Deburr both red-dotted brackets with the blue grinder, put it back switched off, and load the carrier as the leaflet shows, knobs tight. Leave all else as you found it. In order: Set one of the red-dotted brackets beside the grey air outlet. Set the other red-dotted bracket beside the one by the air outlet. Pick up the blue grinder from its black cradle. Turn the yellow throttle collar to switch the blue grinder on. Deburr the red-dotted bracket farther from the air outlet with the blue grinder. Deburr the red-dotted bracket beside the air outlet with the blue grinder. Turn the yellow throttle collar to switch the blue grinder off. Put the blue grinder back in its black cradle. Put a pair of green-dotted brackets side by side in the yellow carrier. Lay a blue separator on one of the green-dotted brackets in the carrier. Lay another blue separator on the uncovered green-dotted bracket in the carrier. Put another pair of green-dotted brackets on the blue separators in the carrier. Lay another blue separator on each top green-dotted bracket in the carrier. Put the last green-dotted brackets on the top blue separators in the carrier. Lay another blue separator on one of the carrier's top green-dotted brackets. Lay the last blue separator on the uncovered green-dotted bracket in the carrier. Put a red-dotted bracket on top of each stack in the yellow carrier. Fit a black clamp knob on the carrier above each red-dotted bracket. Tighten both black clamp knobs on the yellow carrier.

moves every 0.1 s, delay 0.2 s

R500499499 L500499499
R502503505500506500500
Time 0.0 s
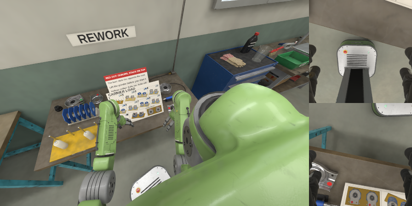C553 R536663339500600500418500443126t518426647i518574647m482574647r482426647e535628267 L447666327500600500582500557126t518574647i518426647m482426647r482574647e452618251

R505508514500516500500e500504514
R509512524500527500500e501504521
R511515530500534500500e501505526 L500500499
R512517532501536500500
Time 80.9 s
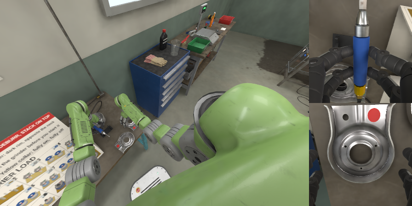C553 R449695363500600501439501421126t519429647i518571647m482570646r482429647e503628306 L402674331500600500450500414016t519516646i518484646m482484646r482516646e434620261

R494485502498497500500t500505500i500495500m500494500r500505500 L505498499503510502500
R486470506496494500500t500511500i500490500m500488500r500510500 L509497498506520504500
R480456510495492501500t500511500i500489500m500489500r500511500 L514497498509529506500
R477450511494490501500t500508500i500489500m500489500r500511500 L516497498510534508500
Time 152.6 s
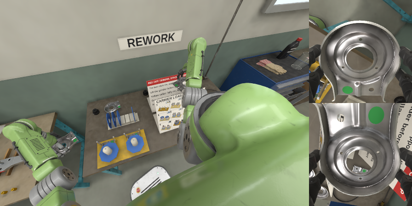C553 R557628402500600500438500578110t518436647i518562647m482562647r482437647e544587328 L358670301500600499421501561109t519562647i518437647m482436648r482563647e416620249

R436493510501461500500i502470501m502470501r502532502 L559499498500474500500
R434494511500461500500i502470501m502470501r502532502 L562501498499473499500
R436494508500461501500i502470501m502470501r502532502 L562500498500473499500
R439494504501460501500i502470501m502470501r502532502 L562500498500473499500
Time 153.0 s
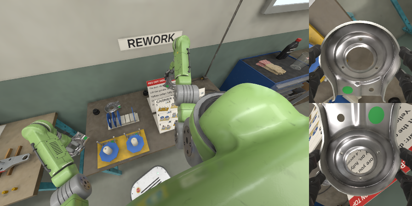C553 R532626407500600500407500537110t518436647i518562647m482562647r482437647e533583333 L380671300499600500405499531109t519562647i518437647m482436648r482562647e432628243

R446495496502459501500i502470501m502470501r502532502 L562500498500473498500t499481502i501531502m501529502r501469501
R453495488502460501500i502470501m502470501r502532502e479501495 L560500497500473498500i501531502m501529502r501469501
R461495479502460501500i502470501m502470501r502532502e484504487 L553503497500477499500i501531502m501528502r501469501
R467497473502460501500i502470501m502470501r502533502 L542506497500482499500i501531502m501528502r501469501
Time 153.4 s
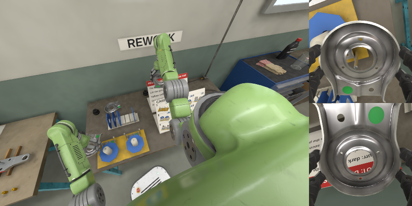C553 R508625408500600501402500479110t518436647i518562647m482562647r482437647e522581332 L406671300499600500400499492109t519562647i518437647m482436648r482562647e444633235

R470497471503460501500i502470501m502470501r502533502 L526505498500488499500i501531502m501528502r501469501
R470498471503460501500i502470501m502470501r502533502 L511502499i501531502m501528502r501469501
R470498471503460500500i502470501m502470501r502532502 L502500499i501531501m501528502r501469501
R470498471503460500500i502470501m502470501r502532502 Li501531501m501528502r501469501
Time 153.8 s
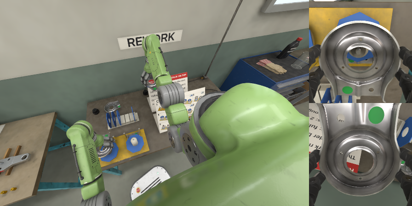C553 R494623398498600504430501429110t518436647i518562647m482562647r482437647e518582323 L420671300499600500405499469109t518562647i518437647m482436648r482562647e448635232

R470498470503460500500i502470501m502470501r502532502 Li501531502m501528502r501469501
R471498470503460499500i502470501m502470501r502533502 Li501531502m501528502r501469501
R472498470504460498500i502470501m502470501r502533502e490522487 Li501531502m501528502r501469501e501489499
R471498470504460498500i502470501m502470501r502533502e489526489 Li501531502m501528502r501469501
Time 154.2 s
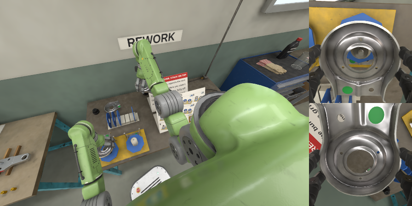C553 R483623388495600507475505403110t518436647i518562647m482562647r482437647e516582316 L421672300500600500405500469109t518562647i518437647m482436648r482562647e448635232

R471500470504461499500i502470501m502470501r502533502e491518487 Li501531502m501528502r501468501
R472501470504460498500t499519502i502470501m502469501r502532502e492511486 Li501531502m501528502r501468501
R476506466504460497500i502470501m502470501r502533502e495515483 Li501531502m501528502r501469501e499497501
R482515460503461496500i502470501m502470501r502533502e499520478 Li501531502m501528502r501469501
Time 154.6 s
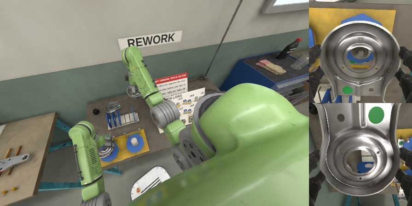C553 R469624375492599510539512409110t518436647i518562647m482562647r482437647e512592308 L421672300500600500405500469109t518562647i518437647m482436648r482562647e448633232

R490527454501463496500i502470501m502470501r502533502 Li501531502m501528502r501469501
R498536450500466495500i502470501m502470501r502533502 Li501531502m501528502r501468501
R503539449499468495500i502470501m502469501r502533502 Li501531502m501528502r501468501
R506542449498470495500i502470501m502470501r502533502 Li501531502m501528502r501468501
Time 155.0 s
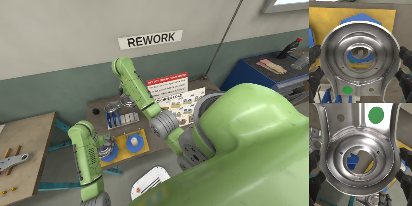C553 R462632358492599509582512444110t518436647i518562647m482562647r482437647e515600296 L421672300500600500405500469109t518562647i518437647m482436648r482562647e449632231

R506543450498470496500i502470501m502470501r502533502 Li501531502m501528502r501468501
R505543450498471496500i502470501m502470501r502533502 Li501531502m501528502r501468501
R505543450497471496500i502470501m502470501r502533502 Li501531502m501528502r501468501
R506542451497471496500i502470501m502470501r502533502 Li501531502m501528502r501468501
